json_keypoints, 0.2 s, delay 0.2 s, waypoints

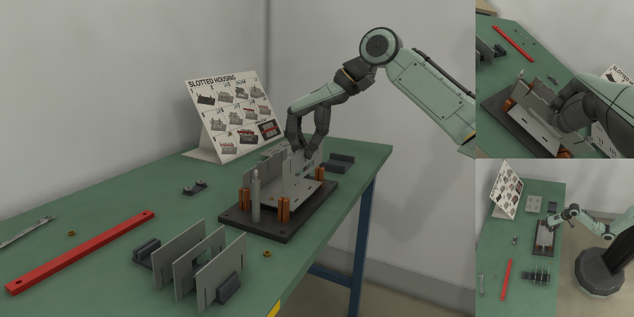R 546 -256 146, 6 -2 -100, 95 -32 6, 0, tips 20 48 148, 27 66 150, 5 63 149, -16 60 145. Base. Camera 623 491 390, 10 -94 -33, -100 -10 -2
{"arm": {"points": [539.4, -253.9, 266.0, 536.7, -252.6, 145.6, 555.6, -258.9, 146.8], "thumb": [19.9, 48.3, 148.4], "index": [27.3, 65.8, 150.3], "middle": [5.1, 63.1, 148.9], "ring": [-16.3, 59.6, 145.4]}, "base": [0.0, 0.0, 0.000]}

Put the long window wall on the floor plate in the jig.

{"arm": {"points": [538.6, -253.8, 235.5, 535.6, -252.3, 115.1, 554.5, -258.6, 116.2], "thumb": [21.2, 71.4, 139.2], "index": [26.3, 49.2, 143.4], "middle": [5.5, 58.0, 146.3], "ring": [-15.7, 56.9, 143.8]}, "base": [0.2, 0.0, 0.001]}
